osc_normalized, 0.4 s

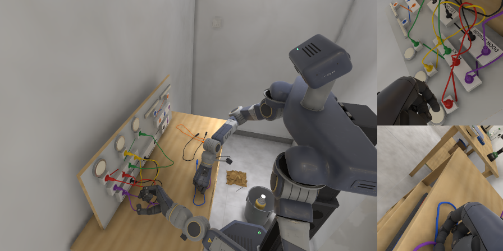R 352 -15 0, 14 -1 -99, 4 100 0, 0, tips 18 39 107, 20 52 108, 7 45 63, -10 43 56, -22 42 51. L 556 257 236, 96 26 -3, -26 96 1, 11, tips 17 -29 107, 18 -66 108, 6 -43 75, -10 -40 67, -21 -39 60. Base. Camera 301 626 878, 16 -79 -59, -98 -21 2

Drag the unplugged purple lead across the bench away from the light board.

[0.007, 0.011, 0.011, 0.007, 0.013, 0.001, 1.00, -0.014, -0.106, 0.037, -0.019, 0.115, 0.037, 0.000, -0.006, 0.038, 0.000, -0.004, 0.024, 0.003, -0.011, 0.030, 0.000, 0.000, 0.000, 0.000, 0.000, 0.000, 0.77, 0.000, 0.000, 0.000, 0.000, 0.000, 0.000, 0.000, 0.000, 0.000, 0.000, 0.000, 0.000, 0.000, 0.000, 0.000, 0.000, 0.000, 0.000]
